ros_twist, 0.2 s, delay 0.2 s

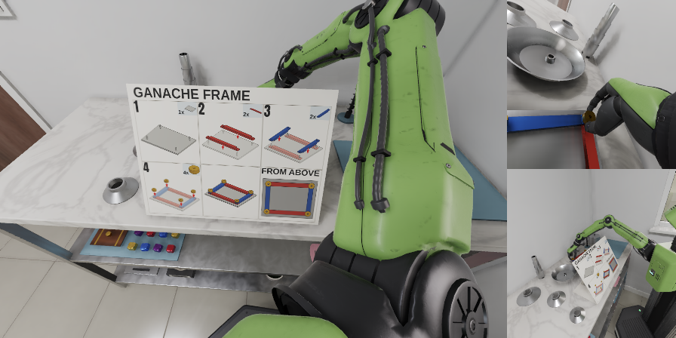R 595 -475 40, 0 0 -100, 98 18 0, 11, tips 11 29 125, 20 65 126, 7 45 69, -10 42 62. Base. Head -38 48. Camera 113 -49 448, 53 -41 -74, -62 -79 0

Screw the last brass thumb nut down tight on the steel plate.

twist: {linear: {x: 0.000, y: 0.000, z: 0.000}, angular: {x: 0.00, y: 0.00, z: 0.00}}
gripper: {position: 0.014}
thumb: {thumb_x: -0.011, thumb_y: -0.085, thumb_z: 0.019}
index: {index_x: -0.015, index_y: 0.084, index_z: 0.020}
middle: {middle_x: 0.000, middle_y: 0.000, middle_z: 0.000}
ring: {ring_x: 0.000, ring_y: 0.000, ring_z: 0.000}
cmd_vel: {linear: {x: 0.000, y: 0.000}, angular: {z: 0.00}}
head: {pan: 0.00, tilt: 0.00}
